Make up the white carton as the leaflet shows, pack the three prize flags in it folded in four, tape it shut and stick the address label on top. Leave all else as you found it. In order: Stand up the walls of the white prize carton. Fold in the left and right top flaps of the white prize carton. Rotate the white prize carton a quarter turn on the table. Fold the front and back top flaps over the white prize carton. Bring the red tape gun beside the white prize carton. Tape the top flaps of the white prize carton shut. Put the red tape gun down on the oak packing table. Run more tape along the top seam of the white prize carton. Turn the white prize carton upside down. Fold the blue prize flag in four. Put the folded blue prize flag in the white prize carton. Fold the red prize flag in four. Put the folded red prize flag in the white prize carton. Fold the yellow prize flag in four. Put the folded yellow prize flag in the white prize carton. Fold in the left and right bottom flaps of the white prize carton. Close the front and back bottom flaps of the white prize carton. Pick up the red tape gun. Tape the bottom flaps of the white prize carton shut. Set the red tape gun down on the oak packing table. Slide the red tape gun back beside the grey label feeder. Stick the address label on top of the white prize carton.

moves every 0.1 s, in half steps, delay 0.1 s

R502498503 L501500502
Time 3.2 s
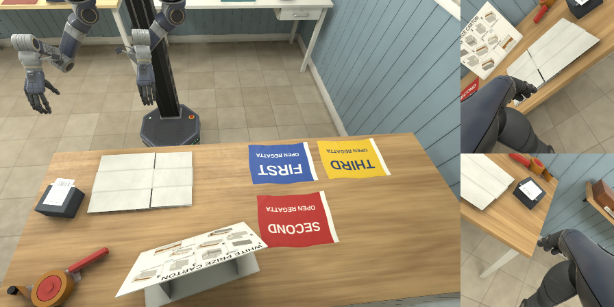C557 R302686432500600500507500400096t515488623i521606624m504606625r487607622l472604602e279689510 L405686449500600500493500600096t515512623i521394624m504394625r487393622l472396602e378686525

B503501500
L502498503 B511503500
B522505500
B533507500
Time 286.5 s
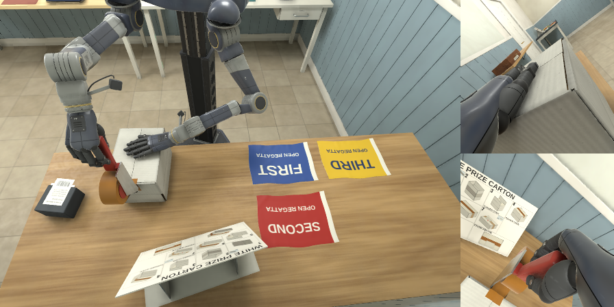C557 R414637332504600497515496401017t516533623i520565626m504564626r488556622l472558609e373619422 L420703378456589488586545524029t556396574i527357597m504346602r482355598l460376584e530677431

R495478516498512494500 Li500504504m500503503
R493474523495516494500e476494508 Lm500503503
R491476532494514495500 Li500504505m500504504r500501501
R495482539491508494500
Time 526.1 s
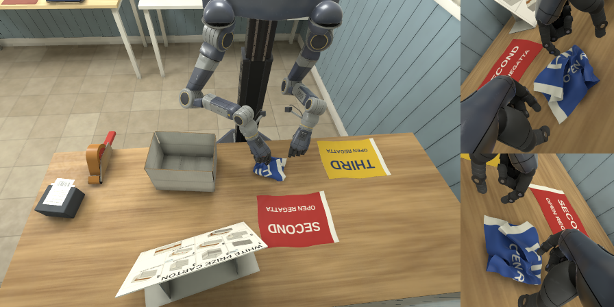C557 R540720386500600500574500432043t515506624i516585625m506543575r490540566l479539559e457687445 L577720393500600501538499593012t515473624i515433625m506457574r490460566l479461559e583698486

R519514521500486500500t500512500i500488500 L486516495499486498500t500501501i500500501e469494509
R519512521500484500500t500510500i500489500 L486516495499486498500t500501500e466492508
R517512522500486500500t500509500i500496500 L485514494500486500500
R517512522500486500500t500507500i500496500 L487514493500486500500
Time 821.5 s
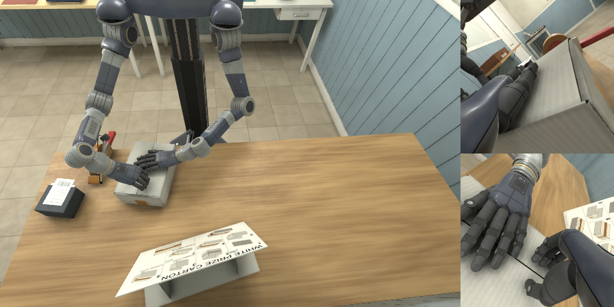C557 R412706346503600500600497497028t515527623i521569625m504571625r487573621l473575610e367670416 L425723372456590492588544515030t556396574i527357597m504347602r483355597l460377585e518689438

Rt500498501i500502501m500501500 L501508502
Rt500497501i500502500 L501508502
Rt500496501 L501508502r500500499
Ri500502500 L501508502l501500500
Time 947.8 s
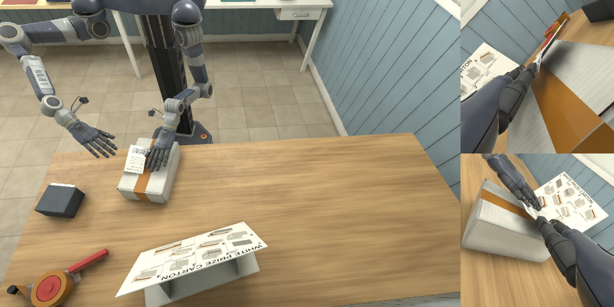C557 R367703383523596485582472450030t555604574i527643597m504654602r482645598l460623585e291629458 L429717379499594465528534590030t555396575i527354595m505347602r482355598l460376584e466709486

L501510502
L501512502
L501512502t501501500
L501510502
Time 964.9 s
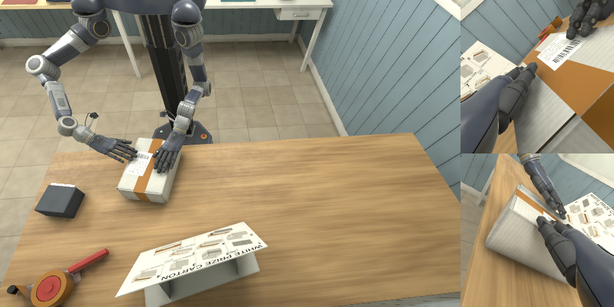C557 R380720385532594491591467474028t555604574i526640600m504653601r483642600l460623585e298659455 L436719380491594468536533587025t555396574i526359599m505353608r483353596l460376584e466709489

R470464513502506506500i500503496m501499503r499503497e474464515 L534466525506504498500i500498498m499494494
R461466515502508506500i500503496m501499502e473464518 L540468530506504498500m499494494
R459468516504506505500e475464519 L542468528506504498500
R461468515504506505500 L542468528506504498500
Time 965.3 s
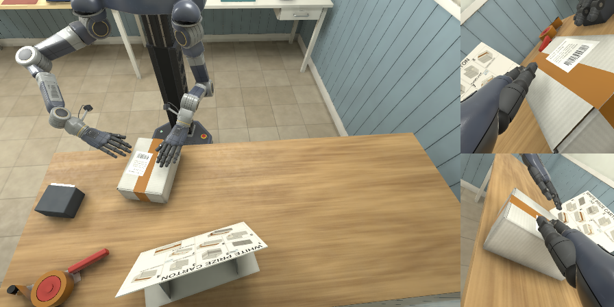C557 R374712387528596490591470470029t555604574i526642598m504654602r482644598l460623585e293651458 L442711384492595471538530587028t555396574i527357597m505348603r483353596l460376584e469708487

R461468515502506506500 L542470528507504500500e528494494
R461468515502506506500 L542470528507504500500e532492493
R461468515504506505500 L543470530506504498500e531492491
R461468515504506505500 L543470530506504498500
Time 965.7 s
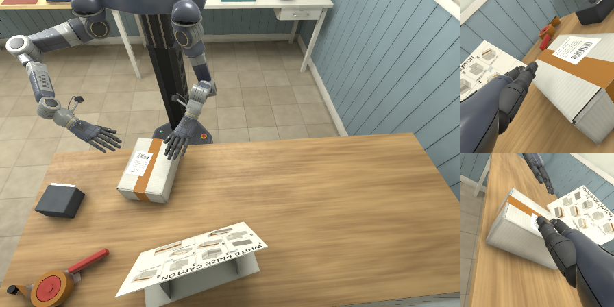C557 R365705390524597491590475465029t555604574i526643597m505653602r482645598l460623585e288643464 L452704390492597476541525587029t555396574i527357597m504347602r483353596l460376584e473707486

R461468515502508506500 L542468528506504498500
R461468515502506506500 L542468528506504498500
R461468515502506506500e487466525 L542470528506504498500e520494493
R459468516502506506500e489464526 L542470528506504498500e538484491
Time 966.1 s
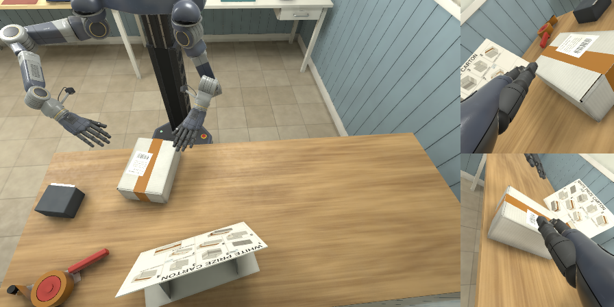C557 R356698393519598492589479460029t555604574i526643597m505653602r482645598l460623585e284636470 L461697396493598480545521587029t555396574i527357597m504347602r483353596l460376584e480705485

R459468516504506505500e491464524 L542470528507504500500
R461468515504506505500 L545470529507504500500
R461468515502508506500 L542468528506504498500
R461468515501508504500 L542470528506504498500
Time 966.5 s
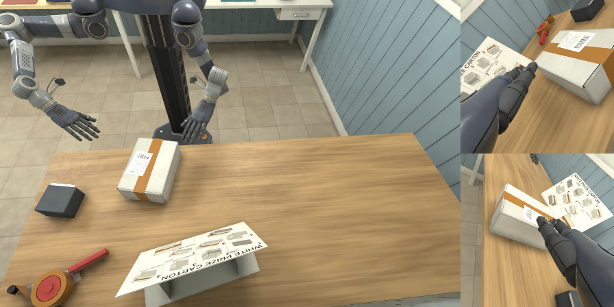C557 R346691396515599493588484455029t555604574i526643597m505653602r482645598l460623585e281628476 L471691403493599485548517586029t555396574i526357597m504347602r483353596l460376584e489701483

R461468515501506504500 L542470528506504498500
R458468514504506505500e499466521 L542470528506504498500
R461468515504506505500e499466521 L539470528506504498500e542470503
R474480509501504504500e499482516 L527480519504502499500e535476506
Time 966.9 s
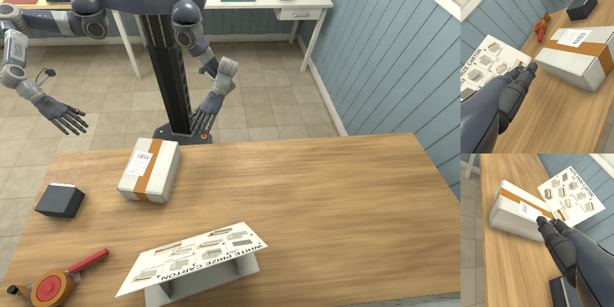C557 R337684399511599494586487450029t555604574i526643597m505653602r482645598l460623585e280622483 L480684409494599489551513585029t555396574i526357597m504347602r483353596l460376584e497697482

Re499496506
hold
R500500500
hold
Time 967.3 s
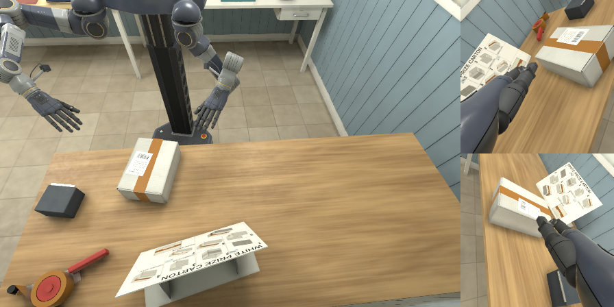C557 R334681400509599494585489449029t555604574i526643597m505653602r482645598l460623585e280620485 L483681411495599491551511585029t555396574i526357597m504347602r483353596l460376584e501694483

hold
L501498504
hold
L500500503
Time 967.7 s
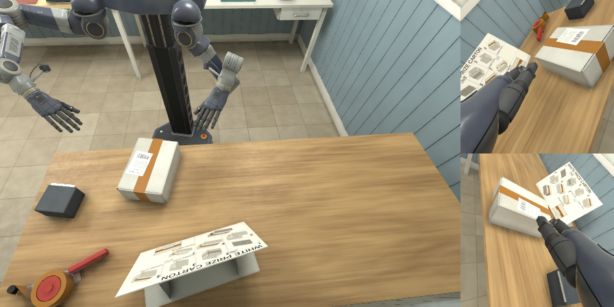C557 R334681400509599494585489449029t555604574i526643597m505653602r482645598l460623585e280620485 L483681411495599491551511585029t555396574i526357597m504347602r483353596l460376584e501694483

hold
hold
hold
hold
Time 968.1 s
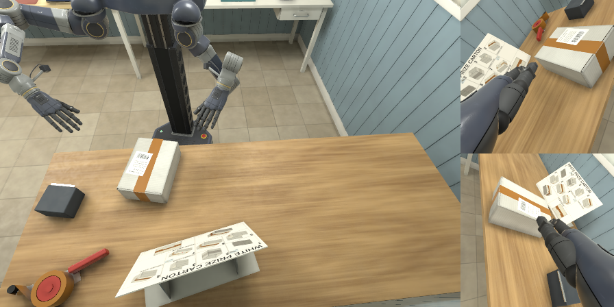C557 R334681400509599494585489449029t555604574i526643597m505653602r482645598l460623585e280620485 L483681411495599491551511585029t555396574i526357597m504347602r483353596l460376584e501694483

hold
hold
hold
hold
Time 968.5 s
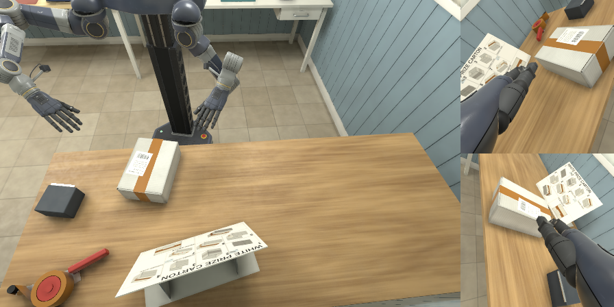C557 R334681400509599494585489449029t555604574i526643597m505653602r482645598l460623585e280620485 L483681411495599491551511585029t555396574i526357597m504347602r483353596l460376584e501694483

done
